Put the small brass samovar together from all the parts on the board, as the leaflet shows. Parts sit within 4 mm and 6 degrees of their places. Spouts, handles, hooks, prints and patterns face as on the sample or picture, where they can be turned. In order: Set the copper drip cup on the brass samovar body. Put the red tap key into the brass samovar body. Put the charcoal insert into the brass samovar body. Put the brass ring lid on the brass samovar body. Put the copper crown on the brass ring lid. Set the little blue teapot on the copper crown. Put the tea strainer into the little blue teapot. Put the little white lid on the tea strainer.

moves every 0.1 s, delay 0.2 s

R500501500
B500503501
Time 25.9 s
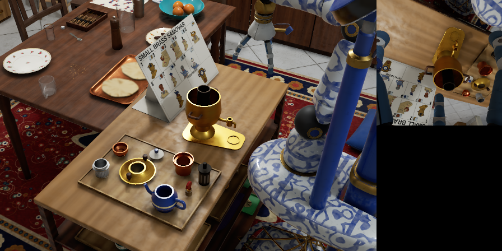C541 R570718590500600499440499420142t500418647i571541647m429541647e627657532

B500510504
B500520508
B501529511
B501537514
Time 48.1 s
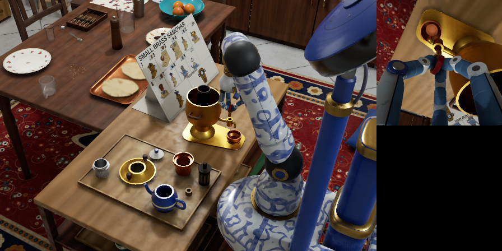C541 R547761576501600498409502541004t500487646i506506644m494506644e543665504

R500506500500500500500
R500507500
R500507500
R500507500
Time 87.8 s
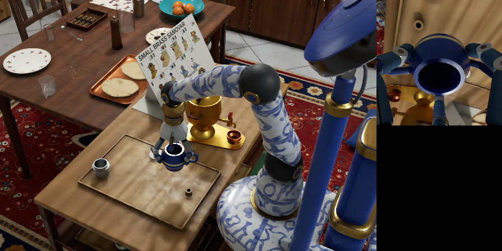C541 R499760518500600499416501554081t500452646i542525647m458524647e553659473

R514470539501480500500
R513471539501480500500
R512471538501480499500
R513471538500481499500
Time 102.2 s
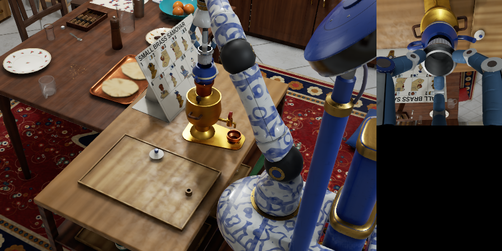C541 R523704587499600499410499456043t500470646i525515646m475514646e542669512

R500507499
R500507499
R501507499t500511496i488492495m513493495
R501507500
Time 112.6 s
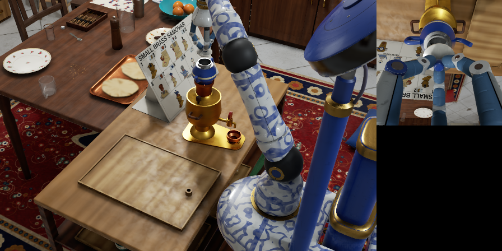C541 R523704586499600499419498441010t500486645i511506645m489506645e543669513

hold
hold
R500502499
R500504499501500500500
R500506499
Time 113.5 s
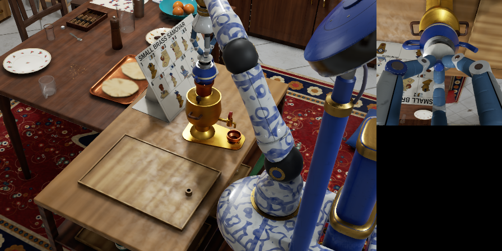C541 R523710587499600500419499441010t500486645i511506645m489506645e543668510

R500507500
R500507499
R500507499i489493494m512495494
R500505500
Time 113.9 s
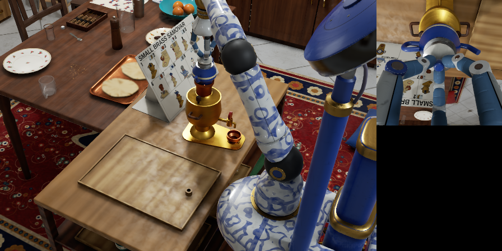C541 R523713587499600500419499441010t500486645i511506645m489506645e542668509

R500503500
hold
hold
hold
Rt500504498i494496497m506497497
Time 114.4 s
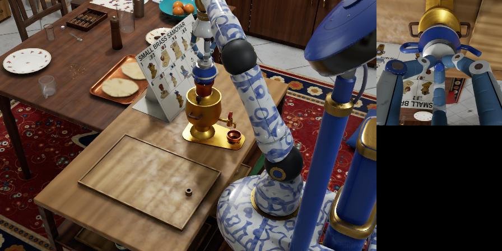C541 R523713586499600500419499441010t500486645i512506645m489507645e542667509

R500502500500499500500t500499500i499500500m501500500
Ri501500500m499500500
Rt500499500i501501500m499501500
Rt500498500i502501500m498501500
R500501500t500497500i502502500m498502500
R501494500t500491500i508505500m491505500
R501487498500501500500t500486501i512508501m487508501
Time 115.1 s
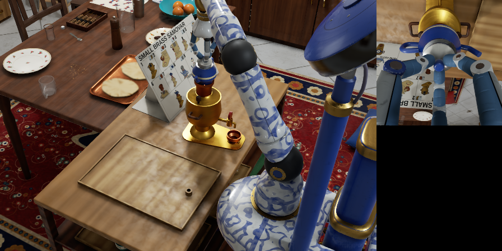C541 R523714587499600500420499441016t500483646i514507646m487508646e542668509

R504480493t500482501i516509501m483509501
R507476486t500482501i517510501m483510501
R514478473t500488500i512507500
R520483462m493504500
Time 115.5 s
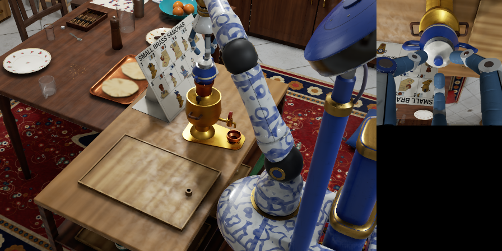C541 R523708586499600500419499441043t500469647i525514647m475515647e543667509

R523489457500500500500
R522494460t500499500
R516498470
R510499480
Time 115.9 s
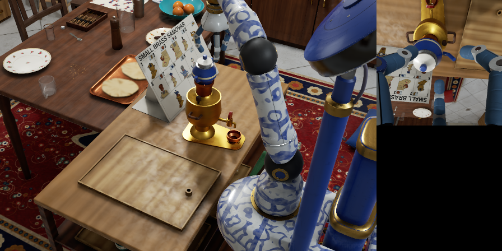C541 R532700569499600500419499441069t500457647i537521647m464521647e561657493

R505501490
hold
hold
hold
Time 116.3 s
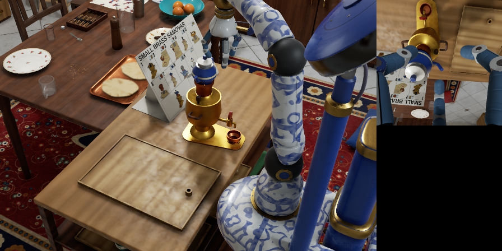C541 R536699562499600500419500441069t500457647i537521647m463522647e570655491

R500501499
hold
hold
hold
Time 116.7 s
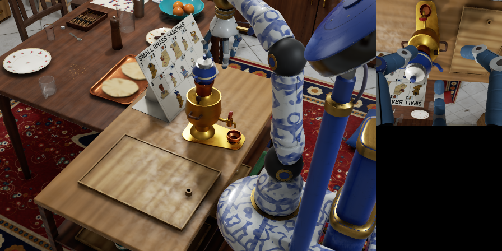C541 R536699562500600500419500441069t500457647i537521647m463522647e570655491

hold
hold
hold
hold
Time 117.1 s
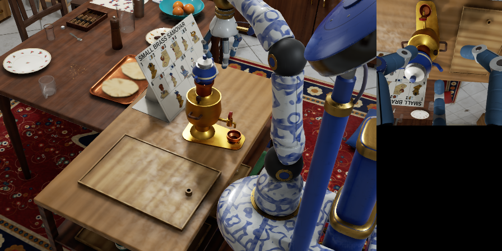C541 R536699562500600500419500441069t500457647i537521647m463522647e570655491

hold
hold
hold
hold
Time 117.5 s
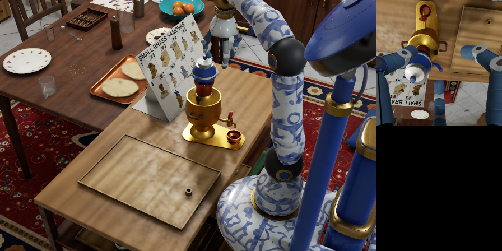C541 R536699562500600500419500441069t500457647i537521647m463522647e570655491

done
